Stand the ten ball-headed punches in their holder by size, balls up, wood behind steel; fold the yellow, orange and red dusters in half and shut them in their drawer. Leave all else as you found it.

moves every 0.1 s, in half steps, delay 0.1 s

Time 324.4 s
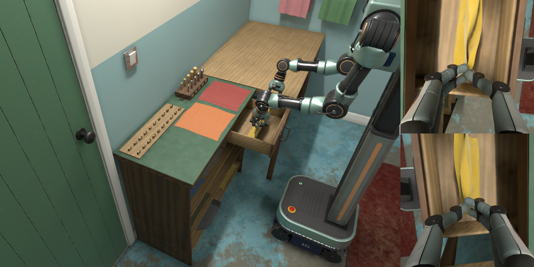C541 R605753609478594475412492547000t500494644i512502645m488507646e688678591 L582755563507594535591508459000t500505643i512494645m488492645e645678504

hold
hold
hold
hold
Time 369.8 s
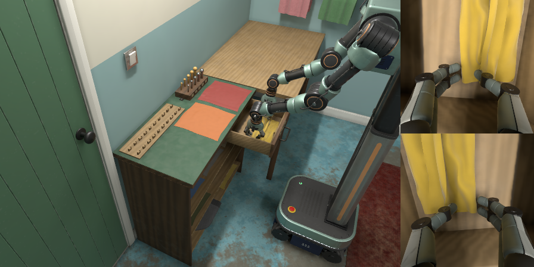C541 R601779614490599490411495545037t500472645i512527647m488527647e669674600 L579779567507596526590505457025t500521645i512479646m488480646e627675514

R503508500 L501508496496500501500t500501500
R503508500500500497500 L500508497497500503500
R503508500 L500506497497500503500
R501504501 L501504499
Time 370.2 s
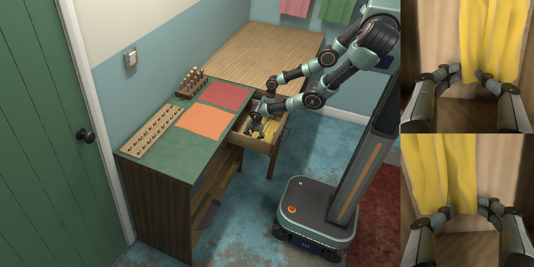C541 R601781614492599490411497545039t500471645i512527647m488527647e665672602 L579781566506597524590505457027t500523645i512479646m488479646e625674515

R503504500501500499500 L501504496
L501504496499500501500t500500501
L500504497t500501501
hold
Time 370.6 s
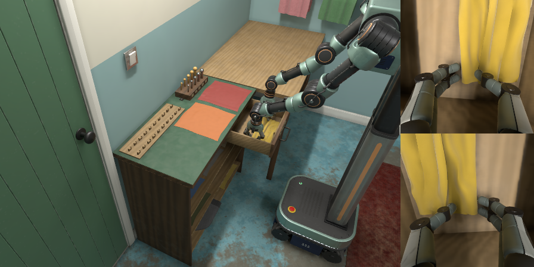C541 R601782614493599490411498545039t500471645i512527647m488527647e662670604 L579781566505597523590506457026t500522645i512479646m488479646e624673516

Lt500501501
hold
Rt500501501 Lt500501501
hold
hold
Lt500502501
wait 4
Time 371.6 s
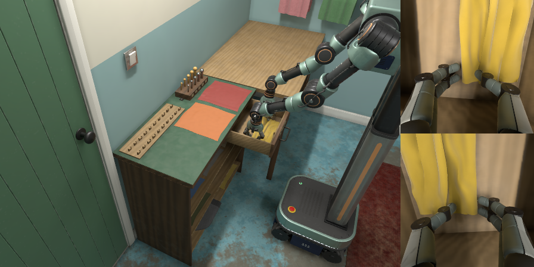C541 R601781614493599490411499545039t500472646i512527647m488527647e661670604 L578781566505597523590505457027t500523645i512479646m488479646e624673516

hold
Lt500502501
hold
Lt500502501
R504504499500500500500 L503504497499500499500t500502501
Rt500502500i500498500m500498500 Lt500500501i500501500m500501500
R503504500500500500500t500505499i500496499m500496499 L501504496499500499500t500498500i500502500m500502500
Rt500510497i500492498m500493498 L503504497i500501500m500501500
Rt500515496i500489497m500489497 Lt500497499i500501500m500502500
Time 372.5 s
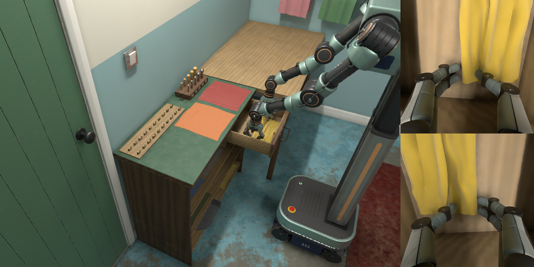C541 R601781614494599490411499545036t500473645i512526647m488526647e661669604 L578781566506597522590504457026t500522645i512479646m488479646e623673517

Ri500491498m500490498 Lt500499500m500501500
Rt500509498i500492499m500492499 Lt500499500
Rt500506498i500494499m500493499 Lt500495499i500504499m500504499
Rt500504500 L503502497501500501500t500489497i500508498m500508498
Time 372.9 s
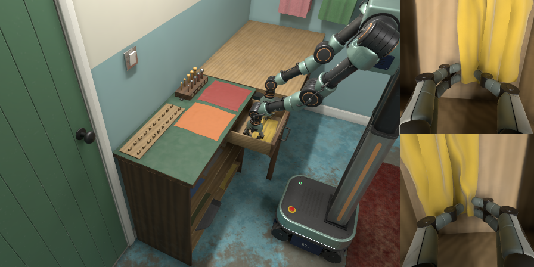C541 R601782614494599490411499545011t500487642i512515644m488516644e660669604 L578781566507597522590504457023t500521645i512480646m488481646e623673517

Ri500497500m500496500 Lt500487496i500510497m500510497
Rm500498501 L503502497500500503500t500490497i500508498m500508498
R504498499 L503500497500500503500t500496499i500504499m500504499
Rt500503500i500498500m500497500 Lt500500501i500501501m500502501
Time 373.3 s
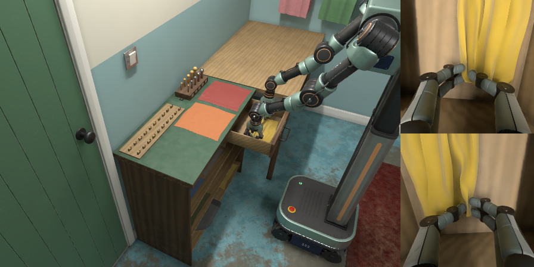C541 R601782614494599490411499545004t500490642i512511644m488511644e661669604 L578782566506597522590505457003t500509642i512489644m488489644e623673517

Ri500497500 L503498497501500501500t500502502m500500501
Rt500506498i500495499m500494499 Lt500500501m500501500
Rt500507497i500494498m500493498 L503500497501500501500t500497499i500504499m500503499
Rt500508497i500494498 Lt500495499i500505499m500505499
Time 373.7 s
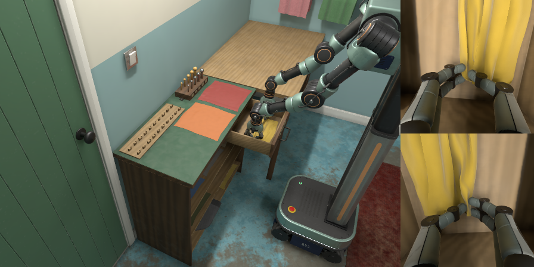C541 R601782614494599490411499545002t500491643i512510644m488511645e661669604 L578782566505597523590506457003t500510643i512489645m488490645e625674516

L501500499500500503500t500494498i500506498
R504500499500500503500m500493498 L501500499500500503500t500493497i500507498m500506498
Ri500494498 L503500500503498503500t500492497i500507498m500507498
hold
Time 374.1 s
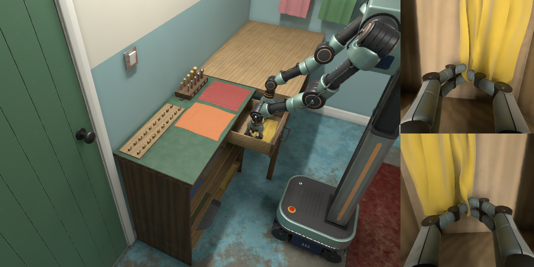C541 R601782614493599490411498545001t500491643i512509645m488510645e662670604 L578782566503597523590507457000t500508643i512491645m488491645e626674516

Li500507497m500507498
Rt500508497 Lt500492497i500508497m500508497
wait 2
Ri500493498
hold
Rm500492498
Rt500509496
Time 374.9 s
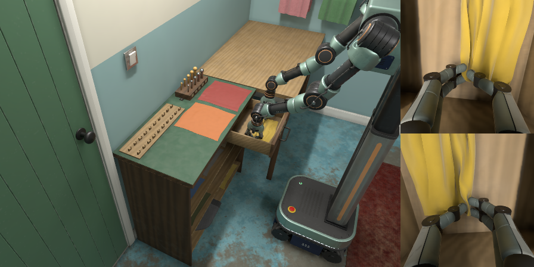C541 R601782614492599490411498545001t500491643i512509645m488510645e662670603 L578782566502597524590509458000t500507643i512491645m488492645e627675515

hold
Rt500508497
R506496497499500501500m500493497 L503494497501502499500t500493497i500507497m500507498
R506490497496500504500i500494498m500494498 L503488497504502496500
R507482499494500506500 L503482497506500494500t500494498i500506498
R507474499496500507500t500504499i500496499m500496499 L506474497504500493500t500497499i500503499m500504499
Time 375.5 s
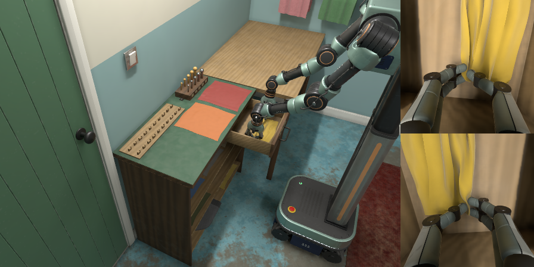C541 R601781614491599489411497545000t500492643i512509646m488509645e665672602 L579781566504597525590508457000t500507643i512492645m488491646e628675514

R510468496497500506500t500501500i500498499m500498499 L508468494503502494500t500499500i500501500m500502499
R511462494496502504500 L510462496504502496500
R511460494494500503500t500501500i500498499m500498499 L511462494506500497500m500503499
R513462496494500503500 L511464494506500497500
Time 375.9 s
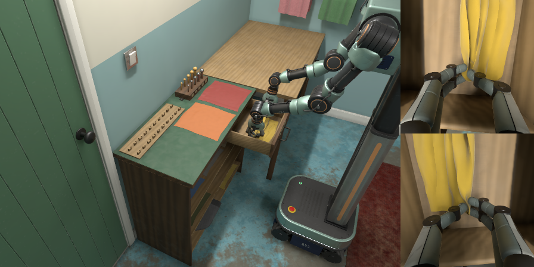C541 R603775613487598486411495545001t500492644i512509646m488509646e675677598 L580775565508596528590505457000t500508644i512492646m488491646e632678511

R514466494494500503500m500498500 L513466493
R516466493 L513464493503500497500
R516466493496500501500 L516464493506500497500
R517464491496500501500 L517464491506500497500
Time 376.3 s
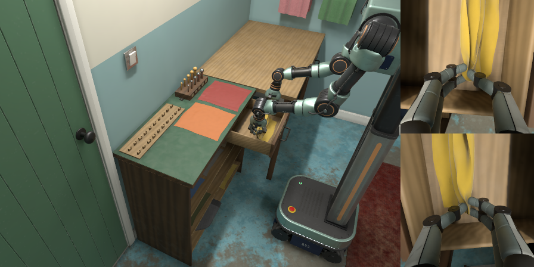C541 R605768612486597482411495545001t500491644i512509646m488509646e682679594 L582768564509595531590505457000t500508644i512492646m488491646e638680508

R518466493494500503500 L517466491504500499500
R517466491t500502499 L516466493504500499500
R517466494496500501500 L516468493506500497500
R517466491496500501500 L517468491
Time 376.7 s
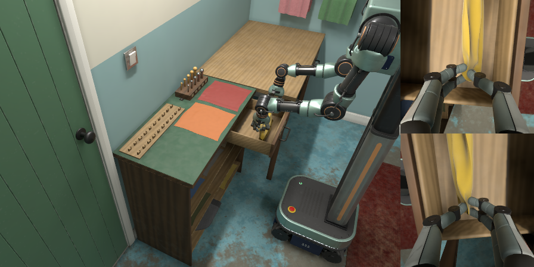C541 R609761610484597480411495546001t500491644i512509646m488509646e688681592 L585761563511593534590505457000t500508644i512492646m488491646e644681505

R520466491494500503500 L517466491504500499500
R518466490 L520466491506500497500
R520468491496500501500 L518466490
R518468490 L518468490503500497500
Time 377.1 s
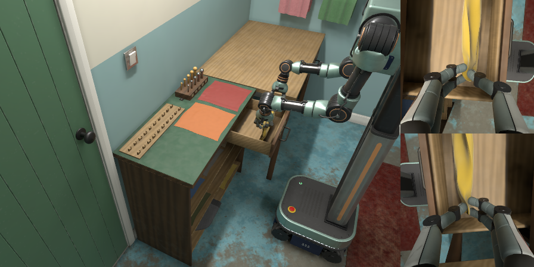C541 R612754609482596477411495546001t500491644i512509646m488509646e693682589 L589754561512592537590505457000t500508644i512492646m488491646e649682502

R516472493 L516474493
R513478493499500501500 L514478494
R511482494 L511484494
R508488497 L507488496
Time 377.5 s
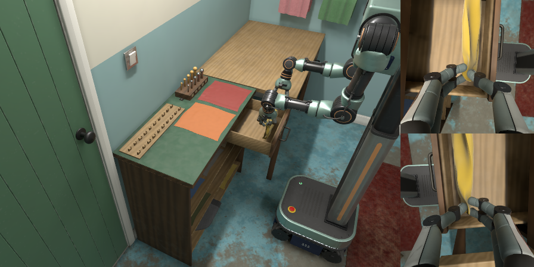C541 R615749607482595475411495546001t500491644i512509646m488509646e696682587 L592749560513591538590505458000t500508644i512492646m488491646e653682500

hold
L503496500
hold
hold
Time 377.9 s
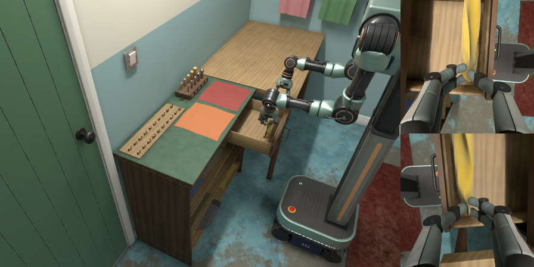C541 R616747607481595475411495546001t500491644i512509646m488509646e697682586 L592747559513591538590505458000t500508644i512492646m488491646e654682500

hold
hold
hold
hold
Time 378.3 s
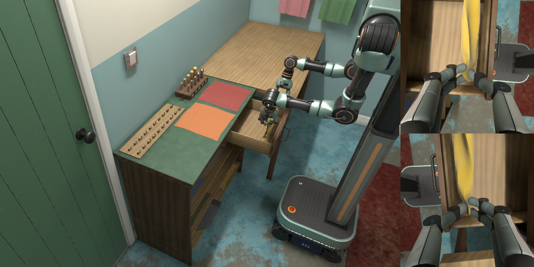C541 R616747607482595475411495546001t500491644i512509646m488509646e697682586 L593747559513591538590505458000t500508644i512492646m488491646e654682500

hold
hold
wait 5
R501504499e499506501 L501506499e499508499
R501518499e499520501 L501520499e499520499
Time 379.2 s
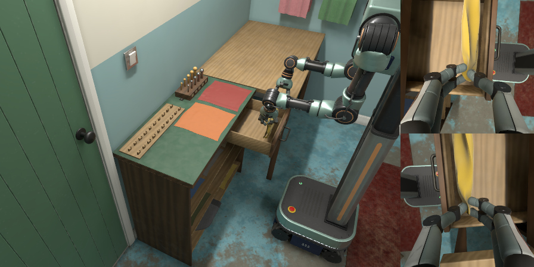C541 R616748607482595475411495546001t500491644i512509646m488509646e697682586 L592747559513591538590505458000t500508644i512492646m488491646e654682500

R501530499e499532501 L501530499e499532499
R501530499e499532501 L501528499e499534499
R501514499e499520501 L500514500e499520499
R503504500
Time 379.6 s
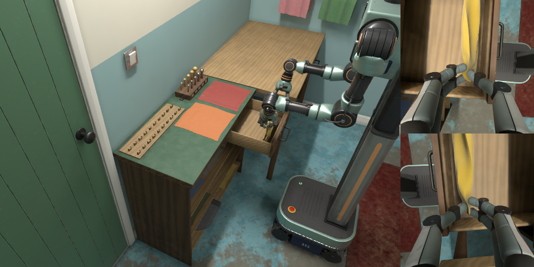C541 R616752607482595475411495546001t500491644i512509646m488509646e697687586 L593752559513591538590505457000t500508644i512492646m488491646e654687500

hold
hold
hold
hold
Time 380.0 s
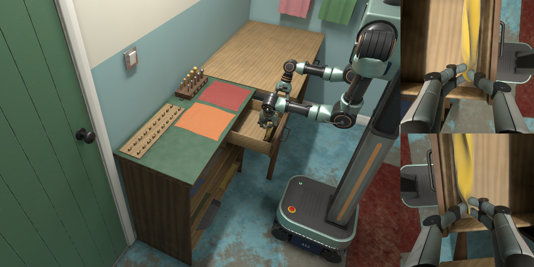C541 R616753607481595475411495546001t500491644i512509646m488509646e698688586 L592753559513591538590505458000t500508644i512492646m488491646e654688500

R500502500 L500502500
R497506500 L497506500
R494510503 L496512501
R493514504 L492514503
R489518506 L489518506
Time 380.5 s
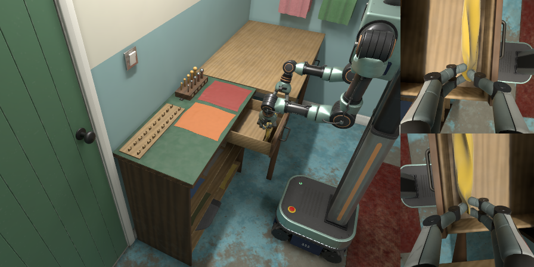C541 R615755607482595475411495546001t500491644i512509646m488509646e697688587 L592755560513591538590505457000t500508644i512492646m488491646e653688500

R486520506501500499500 L484520507499500501500
R484520507504500499500 L484520507497500503500
R483520509 L483518509
R480518509504500501500 L483518509497500503500
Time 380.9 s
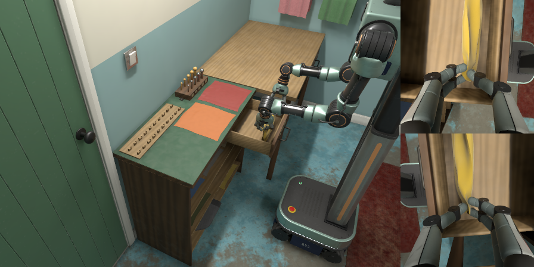C541 R613758608482595475411495546001t500491644i512509646m488509646e693688589 L589759561513592538590505457000t500508644i512492646m488491646e649688502

R480518509504500501500 L480518509499498504500
R482518507504500501500 L482518510499498504500
R483520509 L482520510499500504500
R483518509504502501500 L483520509497500503500
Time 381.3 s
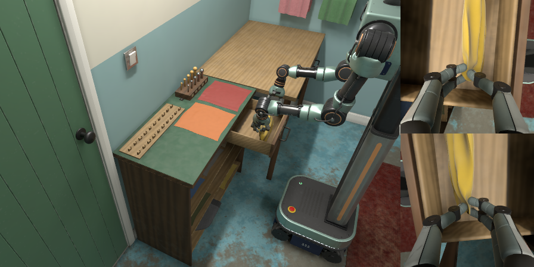C541 R608763611482596478411494546001t500491644i512509646m488509646e689687591 L585763563511593536591506458000t500508644i512492646m488491646e645687504

R483518509506502500500 L483518509497500503500
R482518507 L483518509497498503500
R482518507504500501500 L483518509497498506500
R482520510504500501500 L483520509
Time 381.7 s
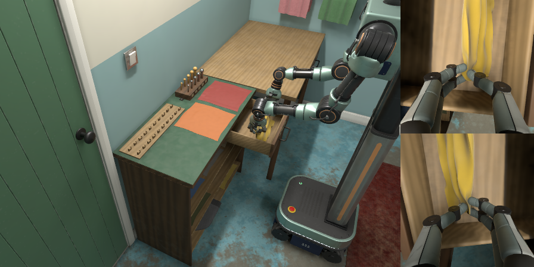C541 R604768612482597481412493546001t500491644i512509646m488509646e684686593 L581768565509593535590507458000t500508644i512492646m488491646e640686506

R483518509504500501500 L483520509499500504500
R482518510504500501500 L482520507497500506500
R482520507504502501500 L480518509496498504500
R482518507504502501500 L482518510496498504500
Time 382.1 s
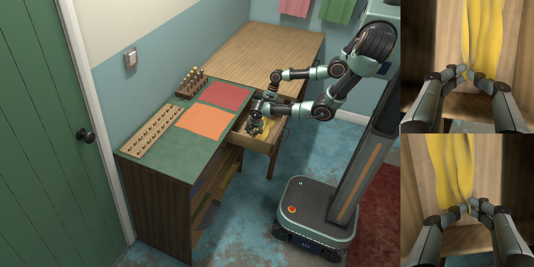C541 R600772615482597484412491546001t500491644i512509646m488509646e679685596 L577772567506594533590509458000t500508644i512492646m488491646e635685509

R480518509504500501500 L482518510496500504500
R480516509507500499500 L483518509494500506500
R483516509511500497500 L480514509493500507500
R483514506513500496500 L483512509490500507500
